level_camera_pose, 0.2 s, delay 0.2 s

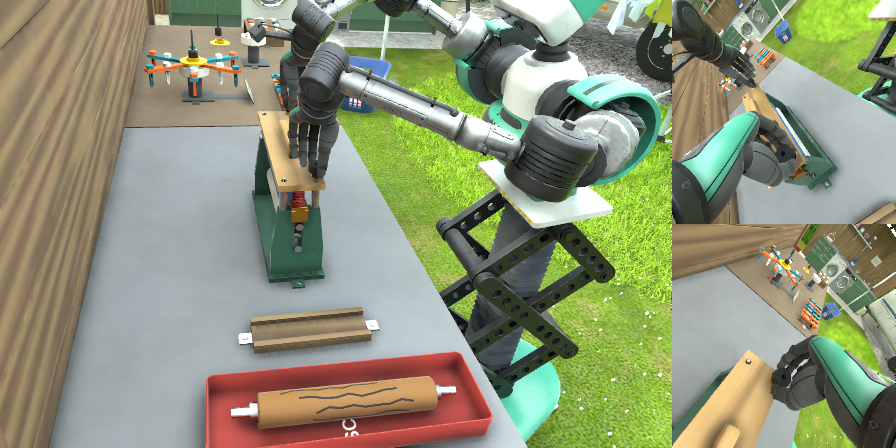R -65 422 1115, 1 100 0, -28 0 96, 24, tips 17 28 124, 22 67 126, 4 66 125, -13 61 121, -28 62 109. L 6 422 823, -1 100 -1, 8 -1 -100, 22, tips 17 -29 124, 21 -66 125, 4 -67 126, -13 -61 122, -28 -63 110. Base. Camera 664, 5 55 83, 100 -8 0
R484605529501600500472500596024t500500500i500500500m500500500r500500500l500500500 L502605456499600499508499400022t500500500i500500500m500500500r500500500l500500500 B500500500

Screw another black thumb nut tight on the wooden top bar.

R484606529500600500489500599009t500513496i499490498m501495499r500501500l500501500 L501605456499600500491500400007t495490497i499507498m501506498l500499500
